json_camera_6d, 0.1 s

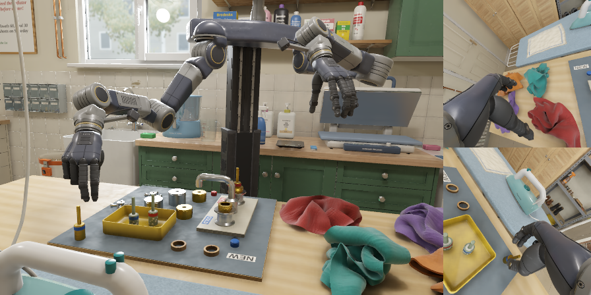R -294 101 692, -3 99 17, 22 17 -96, 34, tips 16 22 125, 24 71 125, 6 71 126, -10 40 66, -22 39 60. L 265 -95 779, -2 98 19, -28 -19 94, 96, tips 15 12 123, 21 -106 124, 4 -106 125, -13 -107 122, -28 -104 102. Base. Camera 352, 3 -98 -18
{"right": {"position": [-0.294, 0.101, 0.692], "rotation": [0.976, -0.004, 0.220, 0.217, 0.169, -0.961], "gripper": 0.034, "thumb": [0.016, 0.022, 0.125], "index": [0.024, 0.071, 0.125], "middle": [0.006, 0.071, 0.126], "ring": [-0.010, 0.040, 0.066], "little": [-0.022, 0.039, 0.060]}, "left": {"position": [0.265, -0.095, 0.779], "rotation": [-0.959, 0.029, -0.280, -0.281, -0.185, 0.942], "gripper": 0.096, "thumb": [0.015, 0.012, 0.123], "index": [0.021, -0.106, 0.124], "middle": [0.004, -0.106, 0.125], "ring": [-0.013, -0.107, 0.122], "little": [-0.028, -0.104, 0.102]}, "base": [0.000, 0.000, 0.000]}

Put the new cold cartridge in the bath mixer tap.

{"right": {"position": [-0.311, 0.105, 0.685], "rotation": [0.998, 0.021, 0.066, 0.062, 0.178, -0.982], "gripper": 0.034, "thumb": [0.015, 0.022, 0.125], "index": [0.024, 0.071, 0.126], "middle": [0.006, 0.071, 0.126], "ring": [-0.010, 0.040, 0.066], "little": [-0.021, 0.039, 0.060]}, "left": {"position": [0.265, -0.095, 0.779], "rotation": [-0.959, 0.029, -0.280, -0.281, -0.186, 0.942], "gripper": 0.096, "thumb": [0.015, 0.012, 0.123], "index": [0.021, -0.106, 0.124], "middle": [0.004, -0.106, 0.125], "ring": [-0.013, -0.107, 0.122], "little": [-0.028, -0.104, 0.102]}, "base": [0.000, 0.000, 0.000]}
